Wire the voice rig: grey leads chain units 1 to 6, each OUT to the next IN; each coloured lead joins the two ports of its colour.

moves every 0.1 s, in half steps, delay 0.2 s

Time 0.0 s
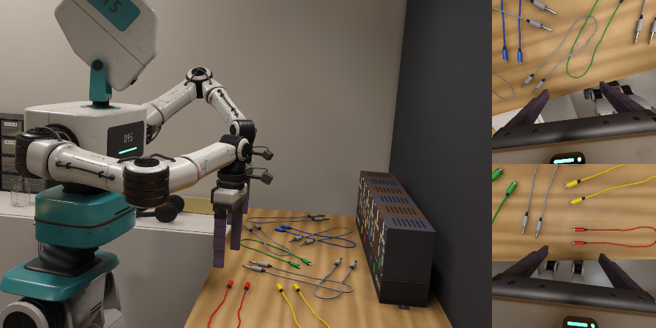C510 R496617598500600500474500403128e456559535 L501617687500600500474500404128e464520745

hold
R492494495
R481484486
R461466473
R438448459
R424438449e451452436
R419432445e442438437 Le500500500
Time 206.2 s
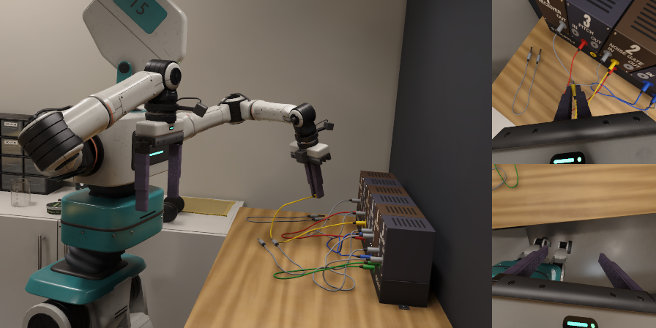C510 R458575559500600500466500406128e420536501 L563599703528594521560500420010e493540744

L559504509500554500500
L579512515500574500500
L588538514500578500500
L584568512499570498500
L565590505499544498500
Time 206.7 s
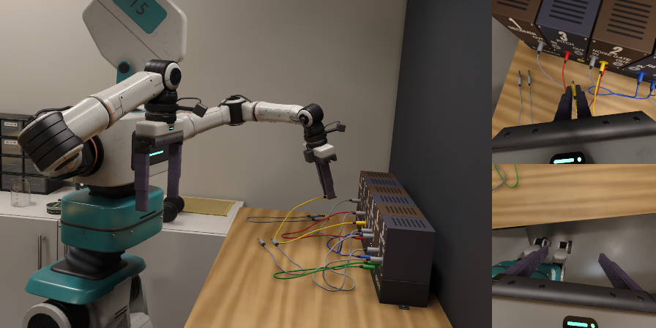C510 R458575559500600500466500406128e420536501 L577601705533594506518500402010e494542744

L540596500501518497500e526518478
L522574497
L512546497
L506522498500500500500
hold
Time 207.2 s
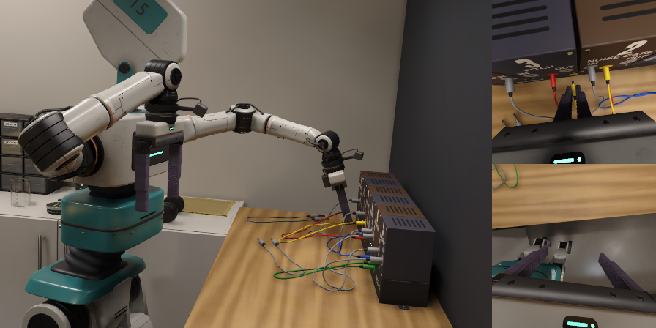C510 R458575559500600500466500406128e420536501 L590623706534594497490500400010e500547739

hold
hold
hold
L508502497
L517502496498502501500
L519502497
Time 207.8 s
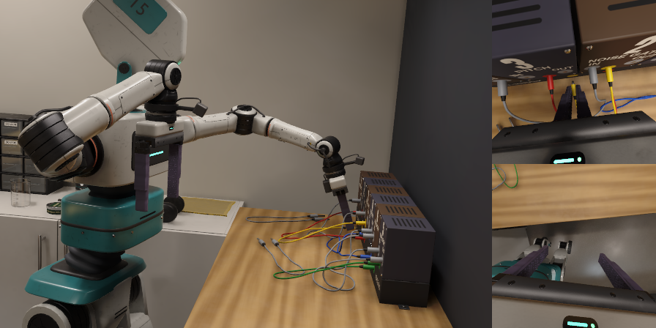C510 R458575559500600500466500406128e420536501 L591624706534594497490500400010e501547738

L519500497
L519500497
L524498496
L534498497
L534500497
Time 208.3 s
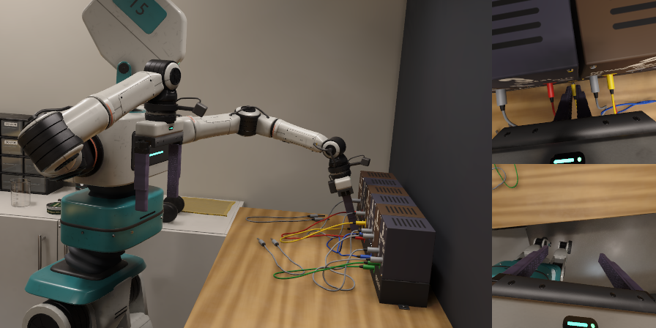C510 R457575559500600500466500406128e420536501 L595625705532595496489499401010e505548733

L527500497
hold
L527500497
hold
L523500499
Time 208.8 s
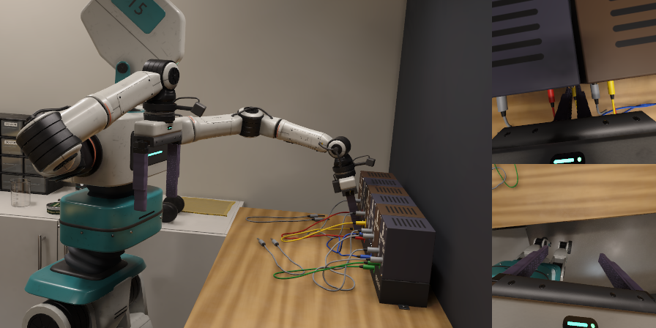C510 R457575559500600500466500406128e420536501 L597625705530595496489500401010e507548731

L511500498
L497500499
L494500499
hold
hold
L494500499501500502512
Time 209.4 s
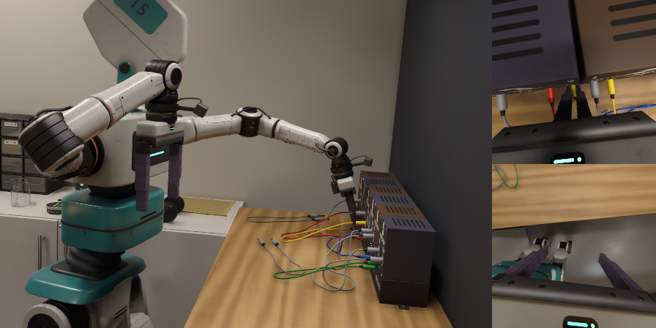C510 R458575559500600500466500406128e420536501 L597625705534594496489500401010e505548734

hold
L494500499
hold
hold
hold
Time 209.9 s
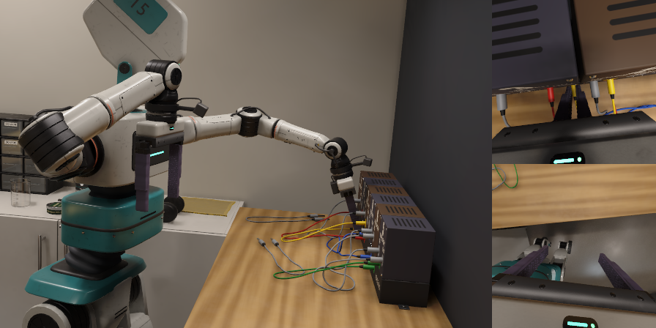C510 R458575559500600500466500406128e420536501 L596625705534594497489500401022e504548734

L500498500
L494484502
L485464503
L471436502500496500500
L456414502500490500500
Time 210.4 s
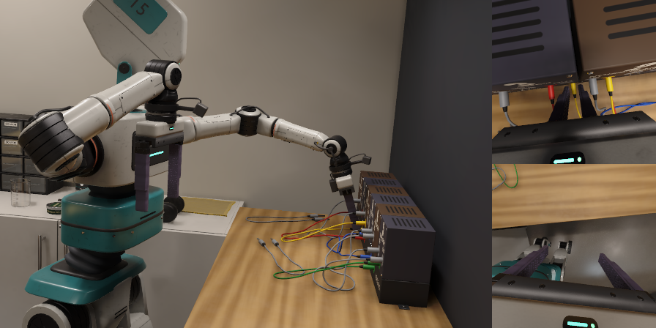C510 R458575559500600500466500406128e420536501 L594621705534594497489500401022e503547736

L436414494500474500500
L420432483498454501500e469474525
L414468470499434503500
L414500463501422502500
L414518460501416502500
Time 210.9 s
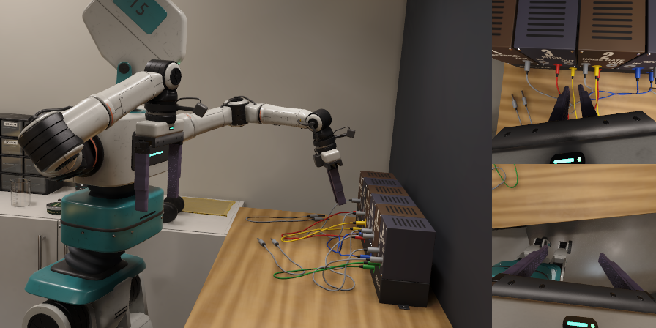C510 R458575559500600500466500406128e420536501 L576602702533594507523499403022e495541743

L412522457501412502500
L412522457499412503500e534478457
L414522456498414501500e533480455
L415522457500414500500e531486456
L413524459501414502500e529492457
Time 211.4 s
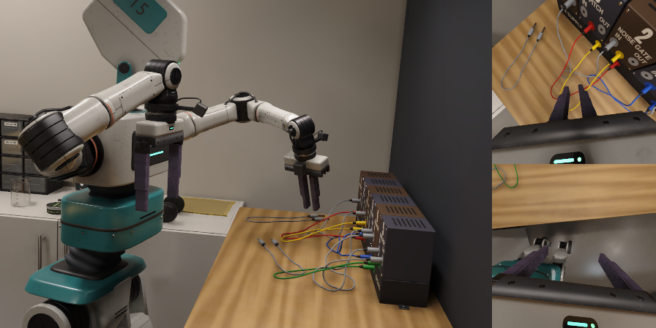C510 R458575559500600500466500406128e420536501 L553607690517594529587500450022e502536734

L419522460498418501500
L426518463498426501500
L445514474500444500500
L467508483500464500500
L485504491498482501500
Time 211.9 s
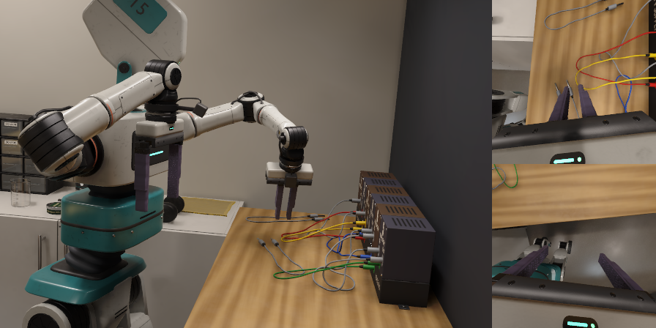C510 R458575559500600500466500406128e420536501 L532613680494594534598500518022e507535726

hold
hold
hold
hold
L500514500
L498532501
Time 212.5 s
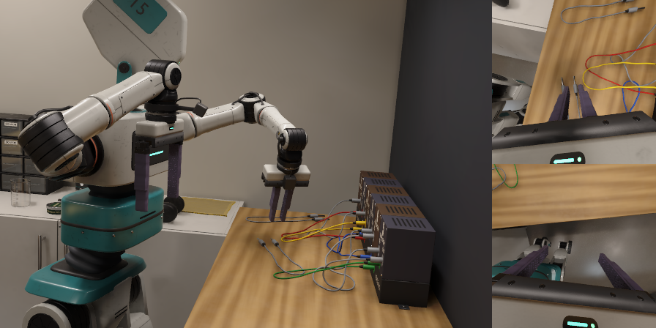C510 R458575559500600500466500406128e420536501 L530613679491594533597500526022e508536725

L498550501
L500560500e509516492
L500560500500498500500
L500552500
L500536500
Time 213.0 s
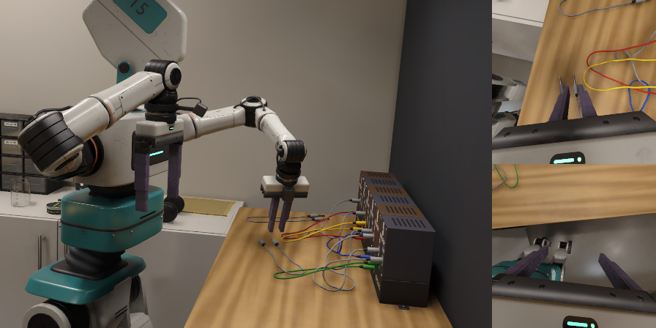C510 R458575559500600500466500406128e420536501 L530625679491594533597500526022e510540724

L500520500
L500510500
hold
hold
hold
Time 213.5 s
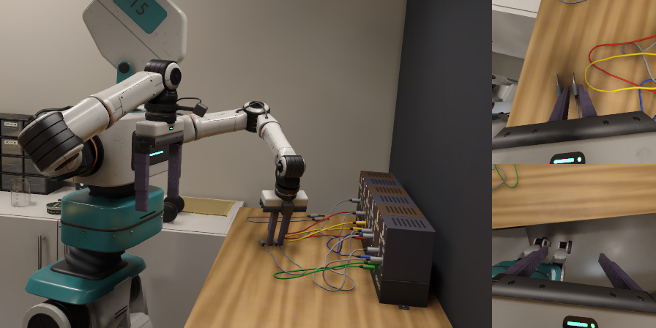C510 R458575559500600500466500406128e420536501 L530632680491594533596500527022e511543723

hold
L500500500500500500478
hold
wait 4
L500490500500502500500
L500472500500504500500
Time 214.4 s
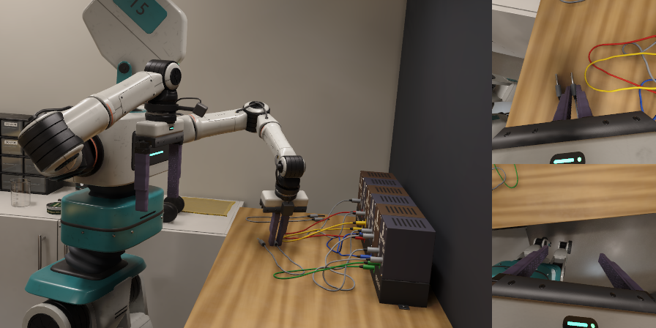C510 R458575559500600500466500406128e420536501 L530632680491594533596500527012e511543723

L502442499500518500500
L503412498500544500500
L520408494500568500500
L547426488501582502500e489468502
L570450483503588501500e493474497
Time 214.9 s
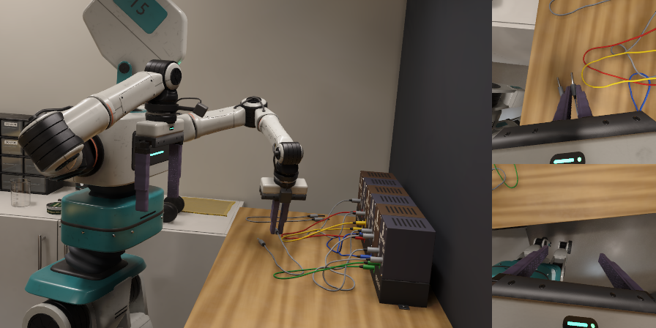C510 R458575559500600500466500406128e420536501 L531617679500594533600500502012e507536726

L586468478502592499500e496488501
L592476476500594500500e495500508
L595478477500594500500e495504510
L596478475500592500500e494508513
L596480475500592500500e497510509
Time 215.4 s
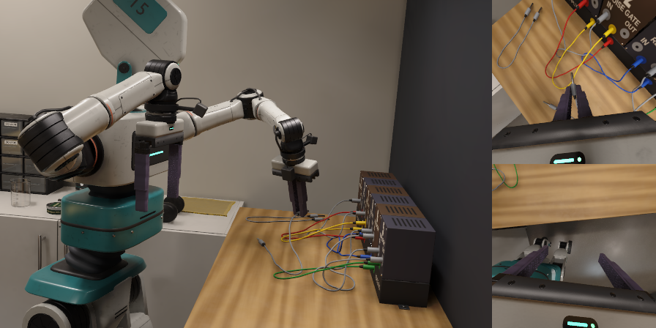C510 R458575559500600500466500406128e420536501 L552605673525594523567500426012e506533727

L595492477499588498500e502514503
L591514479499576498500
L573530484499552498500
L544536490499524498500
L518526495501508497500
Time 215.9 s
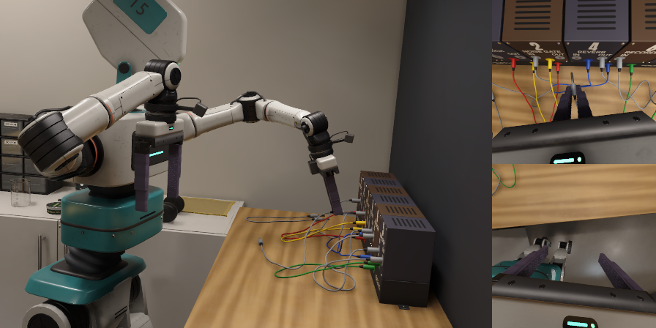C510 R458575559500600500466500406128e420536501 L578604667533594499496500400012e508538726

L504512499
L498502501500500500500
L498502501
hold
hold
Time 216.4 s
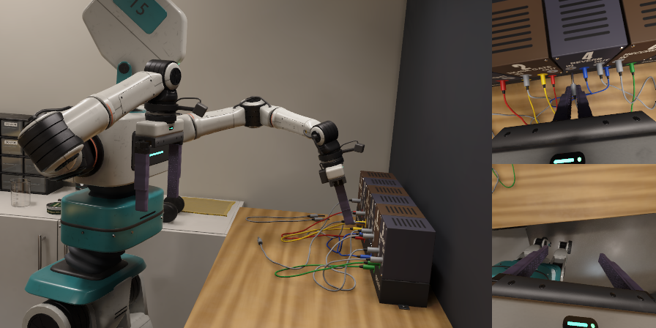C510 R458575559500600500466500406128e420536501 L582609666534594496489500401012e509539725

hold
L506500498
L513502498501498502500
L515502497
L518500498
L525498498499500498500
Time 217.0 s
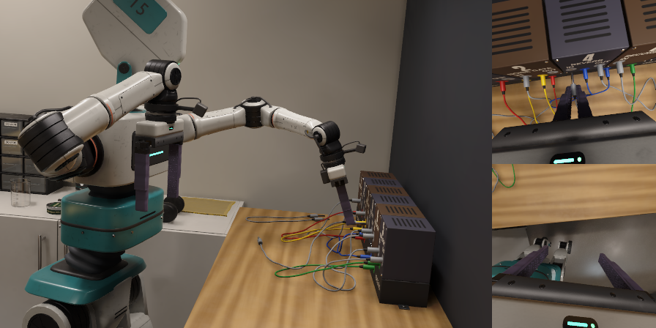C510 R458575559500600500466500406128e420536501 L583609666533594497490500401012e510540723

L529500498
L531500496
L532500498
L536500496
L541500497
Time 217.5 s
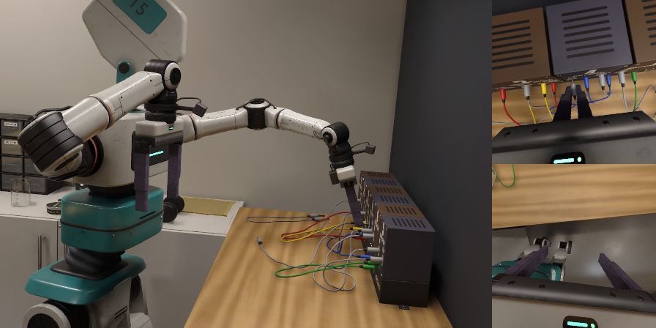C510 R458575559500600500466500406128e420536501 L589609665532595497490500401012e513540718

L532500498
hold
hold
L512500500
L497500499
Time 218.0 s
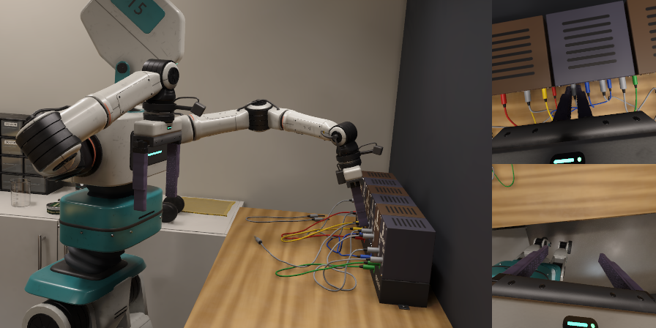C510 R457575559500600500466500406128e420536501 L592609665530595497490500401012e514541714

L496498501
L494498499
hold
hold
L494498499499500503510
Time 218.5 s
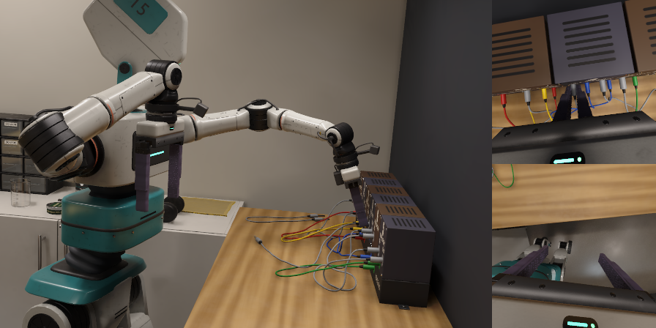C510 R458575559500600500466500406128e420536501 L592609665534594497490500401012e513541717

hold
L494498499500500500500
hold
hold
hold
L494494502
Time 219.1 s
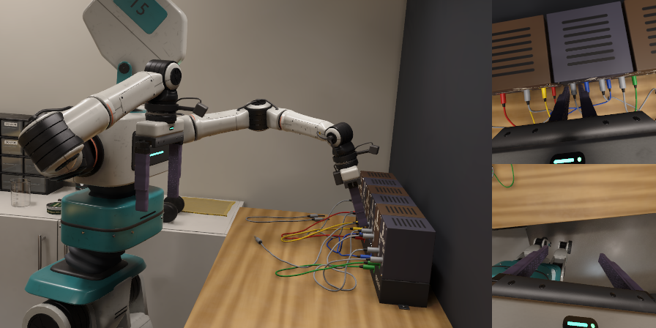C510 R458575559500600500466500406128e420536501 L591609665534594497490500401022e513541718

L481482503
L457466507500490500500e484474523
L424456511500472500500
L401466517500450500500
L393492522501428502500
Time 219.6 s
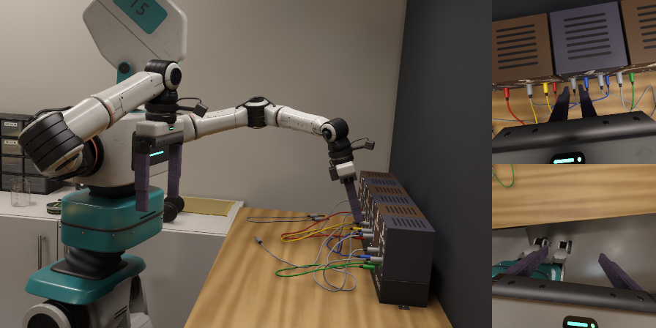C510 R458575559500600500466500406128e420536501 L584604666534594499496500400022e509536723

L392514525499412503500
L395522526499406503500
L396526527501406502500e502488489
L396526527501406502500
L398526526501406502500
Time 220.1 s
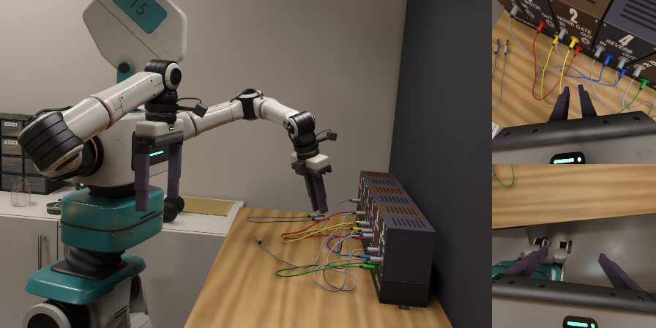C510 R458575559500600500466500406128e420536501 L555604672526594521565499424022e506532726

L397528524501408502500
L399526525501412502500e496508512
L407522522499416503500e490506518
L425518518499432503500
L450512511501454502500
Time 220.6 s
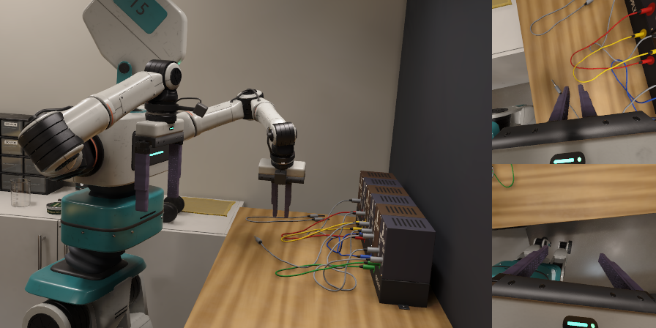C510 R458575559500600500466500406128e420536501 L528611680501594534600499499022e505534728

L473508506501474502500
L489504502
L498500501
hold
hold
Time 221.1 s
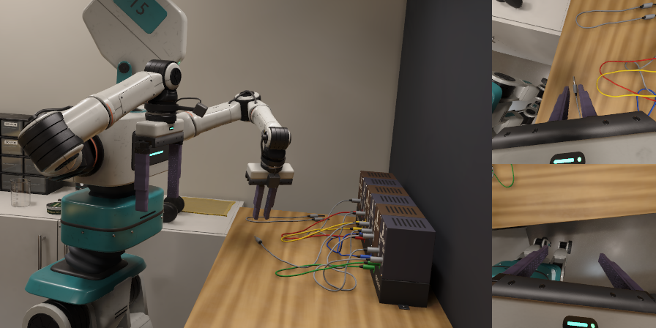C510 R458575559500600500466500406128e420536501 L518613682490594533596500529022e504535731

hold
L500514500
L500532500499500498500
L498550501
L498562501500502500500
L498560501
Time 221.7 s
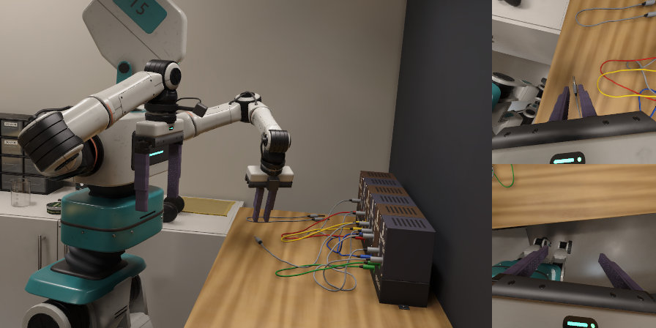C510 R458575559500600500466500406128e420536501 L518618682490594533596500529022e505538730

L500552500e509512492
L500536500
L499520498
L500510500
hold
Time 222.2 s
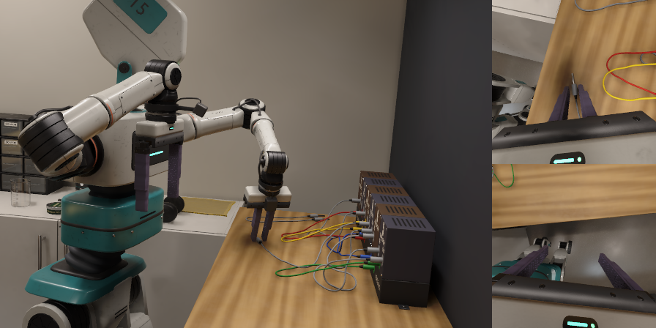C510 R458575559500600500466500406128e420536501 L518631682490594533596500528022e507541728

L500500500
hold
hold
L500500500500500500478
hold
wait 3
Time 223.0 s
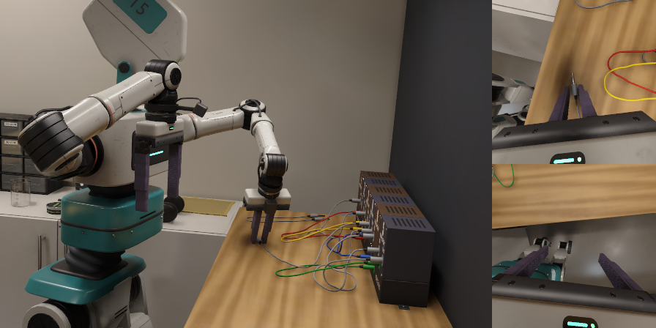C510 R458575559500600500466500406128e420536501 L518632682490594533596500528016e507542728

hold
L503492498500504500500
L511476498500510500500
L519452497500520500500
L533426495500532500500
L549416502500548500500
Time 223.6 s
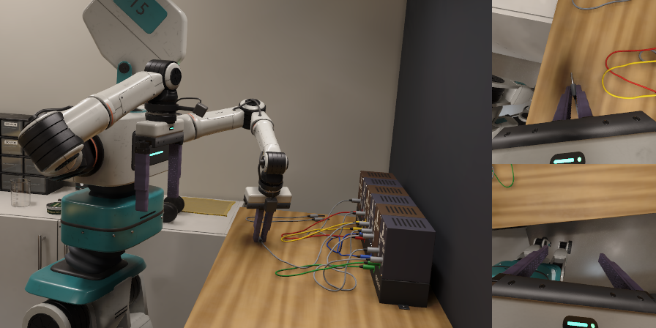C510 R458575559500600500466500406128e420536501 L519628682492594533597500523012e507540729

L568422516500564500500
L582440530502574499500e475486528
L589460542502580499500e469496537
L593474547502582499500e465508545
L594480549500584500500
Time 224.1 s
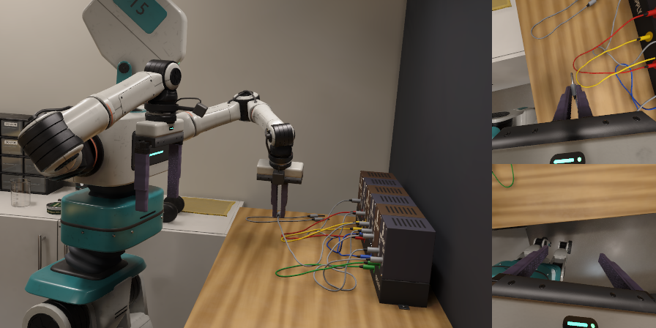C510 R458575559500600500466500406128e420536501 L537609686511594532595500468012e501535735

L595482550502584499500
L595482550502582499500
L594482549502582499500
L593484547502582499500
L589496542501574497500
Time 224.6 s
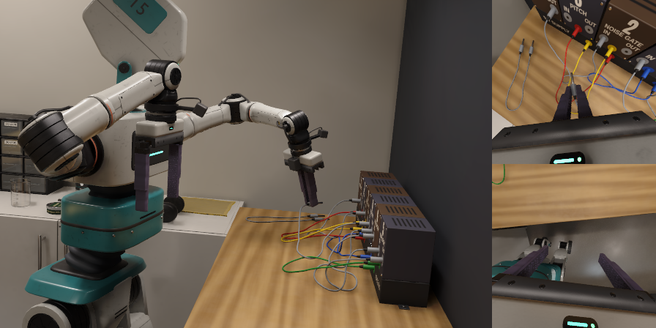C510 R458575559500600500466500406128e420536501 L563603699530594514544500410012e492541746

L583518532501560497500
L566532521502542499500
L540534507502520499500e518496484
L519524497
L507510496
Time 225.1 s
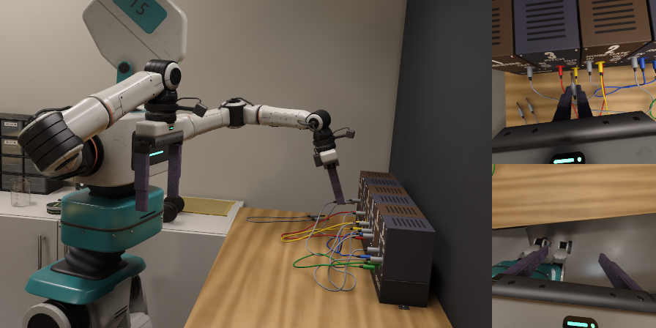C510 R458575559500600500466500406128e420536501 L584606709534594497491500400012e495543744

hold
hold
hold
hold
L507502500498502501500
L516504499
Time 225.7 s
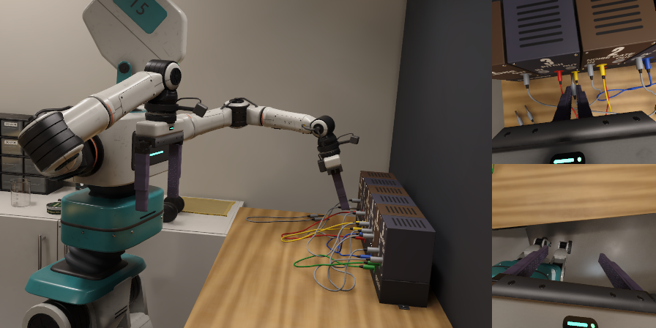C510 R458575559500600500466500406128e420536501 L586609708534594497490500400012e495543743

L519502497
L519500497
L522500497
L528500499
L531500496
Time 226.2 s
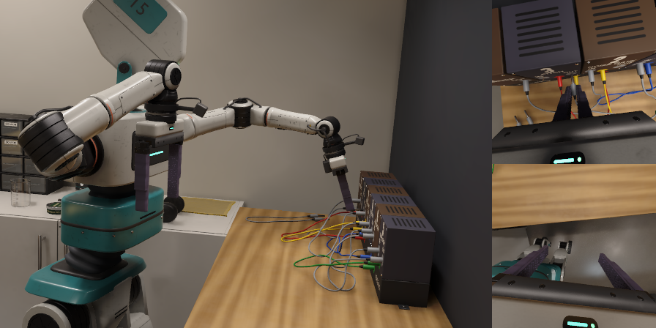C510 R458575559500600500466500406128e420536501 L591609707534594496489499401012e499542739

L534500497
L537500498
L543502496
L533502495
L527500497
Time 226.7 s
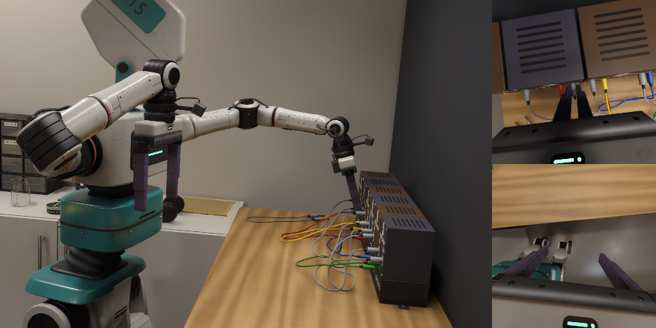C510 R457575559500600500466500406128e420536501 L596609707531595496489499401013e505542732

hold
hold
L512500500
L497500499
L494500499
hold
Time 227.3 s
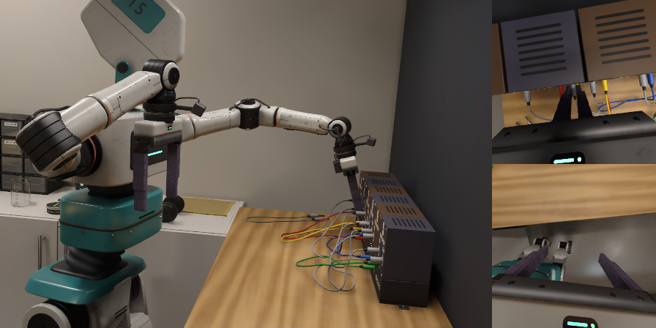C510 R458575559500600500466500406128e420536501 L596609707532595496490500401012e503542734

hold
L496500501
L496500501500500500510
L494500499
hold
L498498501
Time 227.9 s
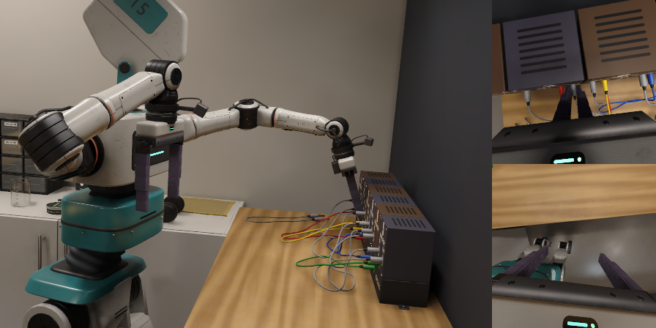C510 R458575559500600500466500406128e420536501 L596609707534594496490500401014e503542735

L498498501
L489488502
L476476506
L455460520499496498500
L440452539501492497500
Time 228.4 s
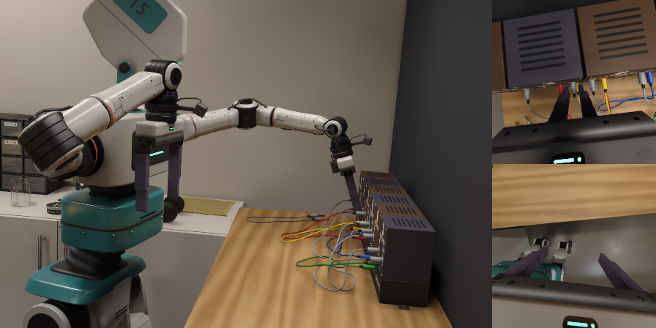C510 R458575559500600500466500406128e420536501 L594607707534594496490500401022e500542738

L441466567501486497500
L452488591499482496500
L462504603499478496500
L467510607499478496500
L467512607501478494500
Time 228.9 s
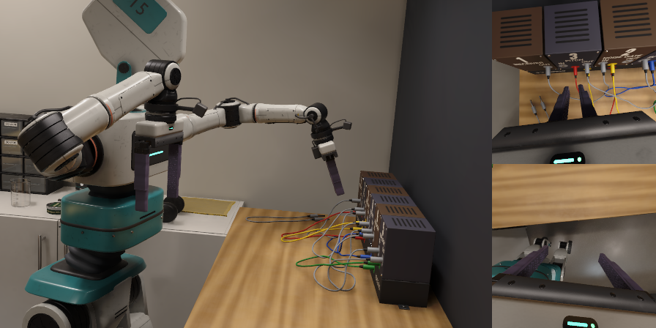C510 R458575559500600500466500406128e420536501 L580600725538593500502500400022e484548753

L470518603501478494500
L475536586501478494500
L482554564502482496500
L490552533503488498500
L497536509
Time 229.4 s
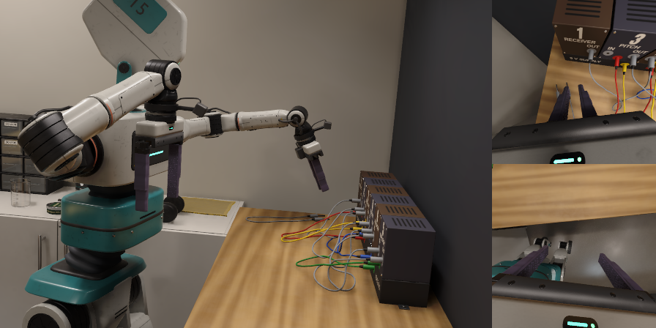C510 R458575559500600500466500406128e420536501 L572606751542590509522499403022e471557760

L500518500
hold
hold
hold
hold
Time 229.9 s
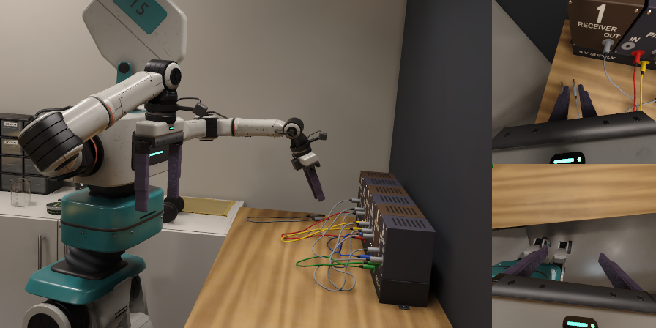C510 R458575559500600500466500406128e420536501 L572613754542590511526500403022e470558760

L500514500
L498532501
L497550502499498498500
L498558501
L497558499
L499550498
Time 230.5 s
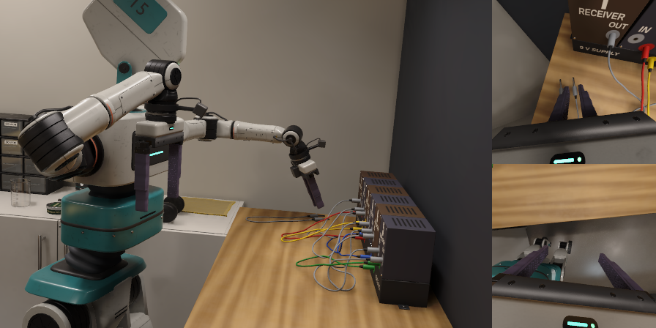C510 R458575559500600500466500406128e420536501 L571623754542590512527500404022e469558760

L500536500
L500522500
hold
L500502500
hold
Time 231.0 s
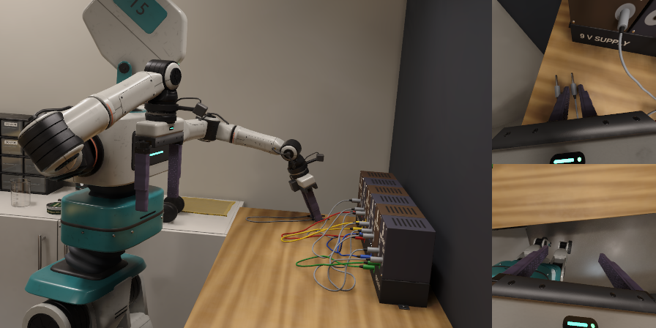C510 R458575559500600500466500406128e420536501 L571632754543590511527500404022e470558760

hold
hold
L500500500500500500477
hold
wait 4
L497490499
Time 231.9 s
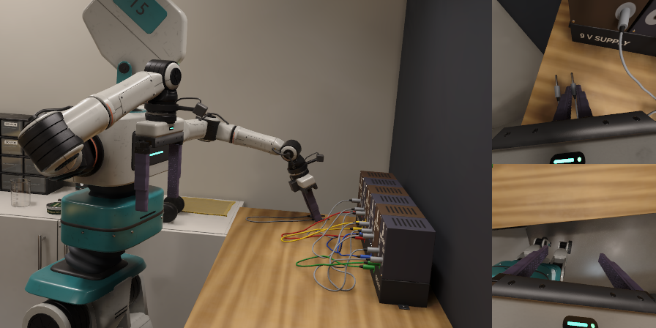C510 R458575559500600500466500406128e420536501 L571632754543590511527500404012e470558760

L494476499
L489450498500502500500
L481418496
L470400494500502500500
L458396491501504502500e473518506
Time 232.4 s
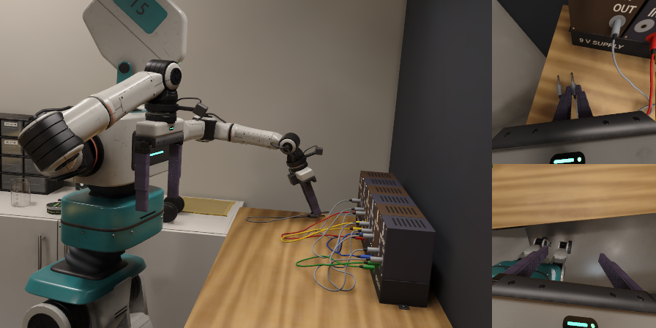C510 R458575559500600500466500406128e420536501 L569621754543590511526499403013e466559761

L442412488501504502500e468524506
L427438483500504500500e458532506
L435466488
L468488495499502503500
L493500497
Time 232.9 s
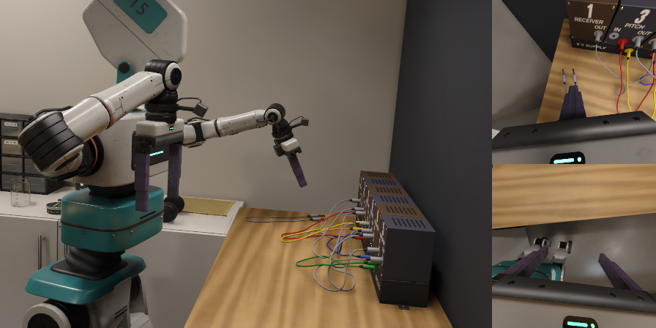C510 R458575559500600500466500406128e420536501 L553600751544589510523500403000e456566763

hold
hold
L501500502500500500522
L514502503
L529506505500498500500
